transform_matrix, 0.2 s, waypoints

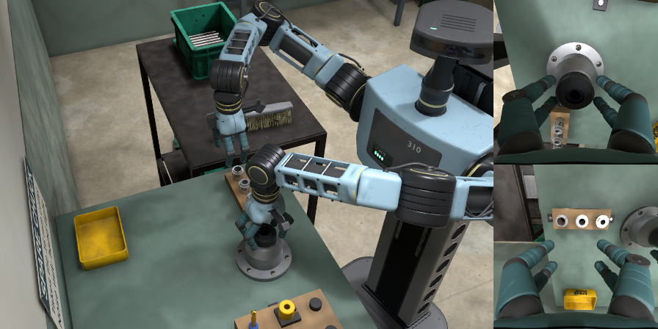R 407 -281 173, 0 0 -100, 21 98 0, 60, tips 19 -38 131, 19 38 131, -19 38 131, -19 -38 131. L 455 -70 97, 0 0 -100, 99 -12 0, 56, tips 19 36 131, 19 -36 131, -19 -36 131, -19 36 131. Base. Camera 898 502 1025, -41 -59 -70, -82 57 0
right matrix: -0.979 0.205 -0.001 0.407 0.205 0.979 0.000 -0.281 0.001 -0.001 -1.000 0.173; gripper: 0.060; thumb: 0.019 -0.038 0.131; index: 0.019 0.038 0.131; middle: -0.019 0.038 0.131; ring: -0.019 -0.038 0.131
left matrix: 0.123 0.992 0.001 0.455 0.992 -0.123 -0.004 -0.070 -0.004 0.001 -1.000 0.097; gripper: 0.056; thumb: 0.019 0.036 0.131; index: 0.019 -0.036 0.131; middle: -0.019 -0.036 0.131; ring: -0.019 0.036 0.131
base: 0.000 0.000 0.000

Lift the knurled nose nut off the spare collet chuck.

right matrix: -0.979 0.205 -0.002 0.407 0.205 0.979 -0.001 -0.281 0.002 -0.002 -1.000 0.173
left matrix: 0.702 0.712 0.002 0.455 0.712 -0.702 -0.003 -0.070 -0.001 0.003 -1.000 0.096; thumb: 0.018 0.037 0.131; middle: -0.019 -0.037 0.131
